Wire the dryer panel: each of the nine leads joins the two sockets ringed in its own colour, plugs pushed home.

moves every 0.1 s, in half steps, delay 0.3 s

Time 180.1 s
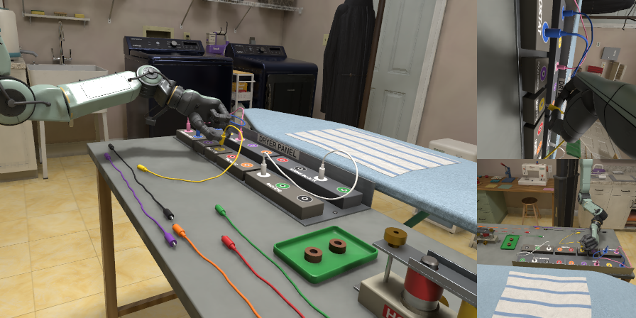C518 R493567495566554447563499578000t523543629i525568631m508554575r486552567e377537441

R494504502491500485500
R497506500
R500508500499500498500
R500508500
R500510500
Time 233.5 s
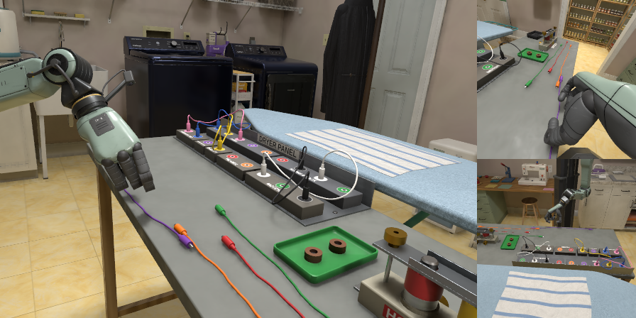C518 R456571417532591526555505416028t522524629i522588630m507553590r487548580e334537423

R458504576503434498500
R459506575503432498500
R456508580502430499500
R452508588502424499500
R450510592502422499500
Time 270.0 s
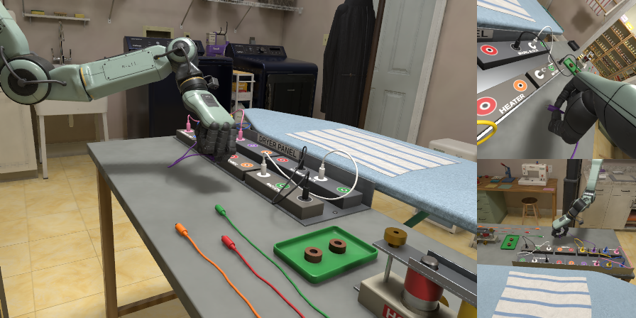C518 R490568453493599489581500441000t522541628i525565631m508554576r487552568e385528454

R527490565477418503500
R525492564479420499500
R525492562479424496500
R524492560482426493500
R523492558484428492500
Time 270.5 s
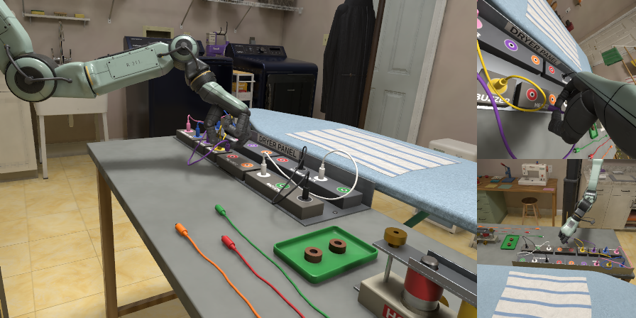C518 R498565468502594467600501508000t522541628i525565631m508554576r487552568e386527457

R519494554486432488500
R519494551487436487500
R517494548489438486500
R518494547492440486500
R517494545495442486500
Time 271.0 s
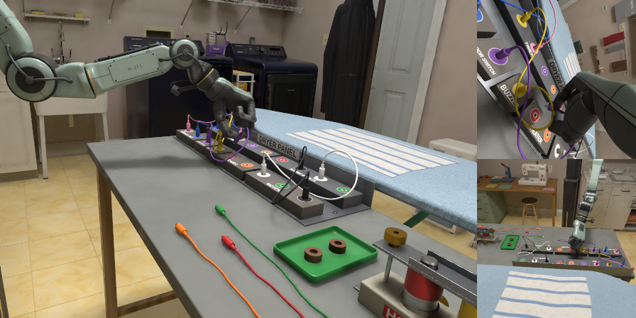C518 R505563484534586462573501568000t522541628i525565631m508554576r487552568e386527458

R517494542496444485500
R516496543496444485500
R516498543498446484500
R516498541501446484500
R515504539502446486500
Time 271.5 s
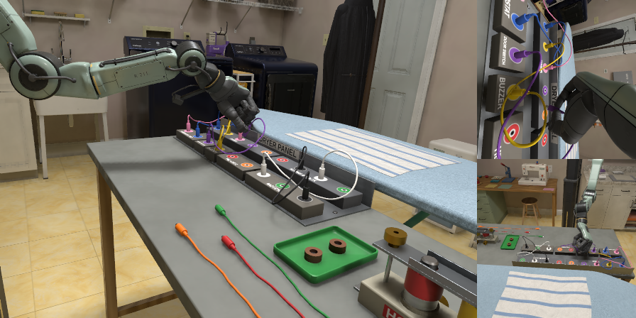C518 R511561497562577482526501597000t522541628i525565631m508554576r487552568e389526456

R517508538502450486500
R514514535503456488500
R510522525504466492500
R505526516504478495500
R503522508502490496500
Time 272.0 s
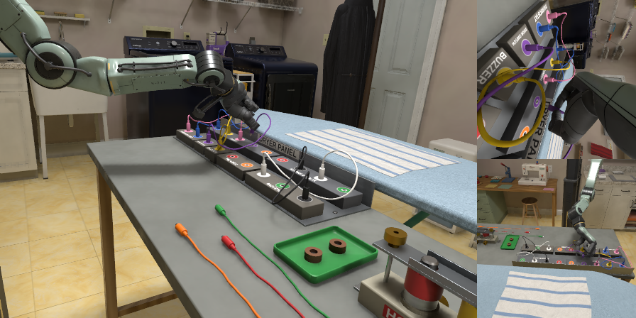C518 R516561510573566516478502597000t522541628i525565631m508554576r487552568e399519456

R501514502t504514494i503486492r500500499
R499508498500498500500t503510496i502490494m500500499
Rt503508498i502492496
hold
Rt502508497
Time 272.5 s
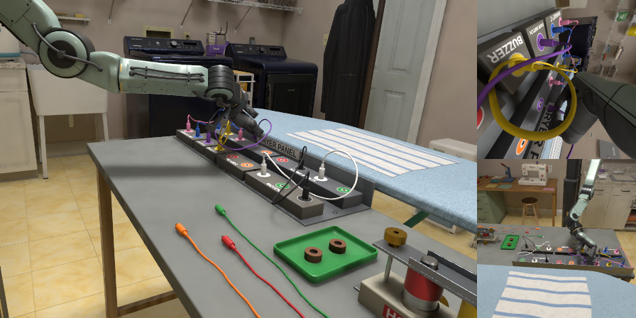C518 R518566514573563527464501593000t522541628i525565631m508554576r487552567e406513456

hold
hold
R496500498505500491500
R493500498508500481500
R489504496510502477500t503509496i501491494m500500501
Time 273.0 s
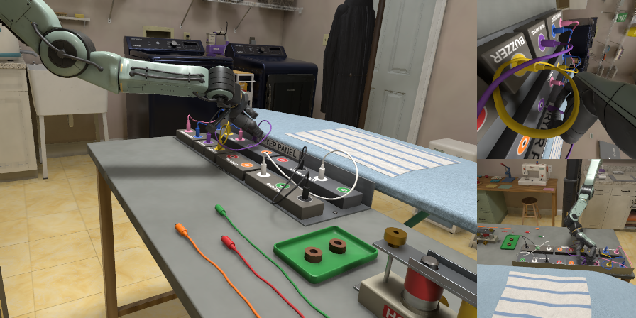C518 R518567514573563528464501593000t523541629i526566631m509554575r487552567e407512456

R492502496510500477500t502508497
R493504498508500481500t502510496i501490494
R496504498507500487500t502508497i501492495
R497508500504500492500
R500508500
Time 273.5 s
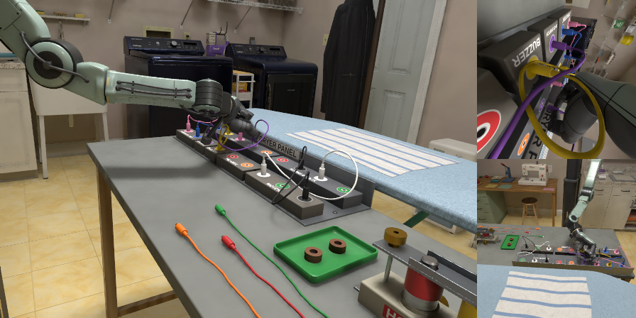C518 R516566513582547532464500593000t523541629i526566631m508554576r487552567e400519454

R498510501
R498510501
R498510501
R497510500t503510496i502490494
Rt503511495i502488493
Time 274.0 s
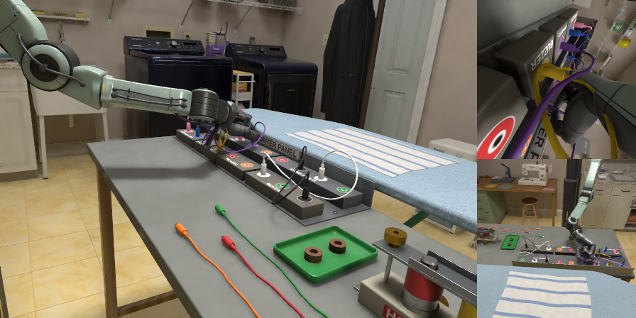C518 R516568513585542533464500593000t523541629i525566631m508554576r487552567e398520453

Rt501514494i502486492
R500508500t501516492i501484490
Rt502517491i503483489
Rt503518491i504482489
hold
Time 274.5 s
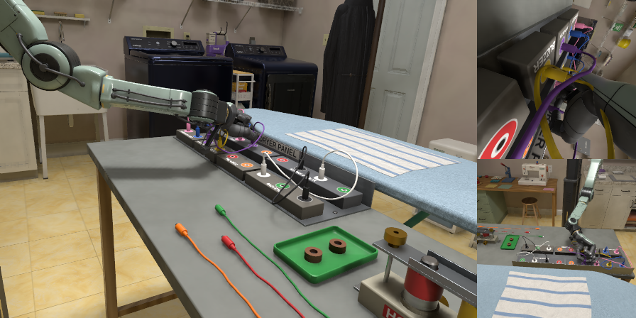C518 R516569513585542533464500593000t522541628i525566631m508554576r487552567e398520453

Rt503520490i504481488r500500501
R499506498503500500500t505528483i506474480
Rt505529482i506473479
R500508497504500499500
R500510497
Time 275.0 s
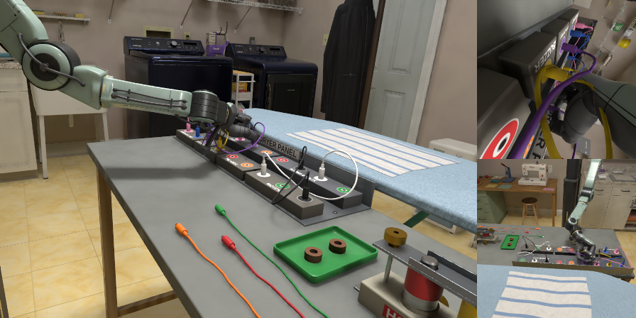C518 R516569513584542533464500593000t521542628i525566632m508554576r487552567e398520453

R499514498i506472478
R499520498
R499526498
R499530498
R497534500
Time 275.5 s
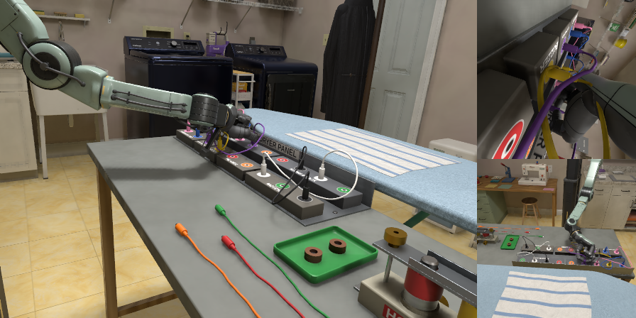C518 R516569513585541534464497593000t521542629i525566632m508554576r487552568e399519453

R499532498
R499534498500502500500
hold
hold
R497518500
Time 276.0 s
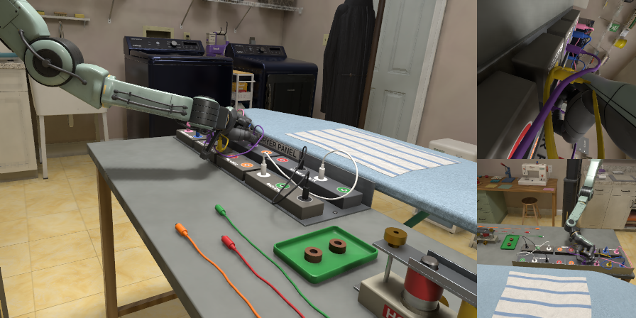C518 R516571513584541534463497593000t520543628i525566632m508554576r487552568e401518453

R497504500
R500496500
R499494498
R499494498
R499494498t505527484i506473480
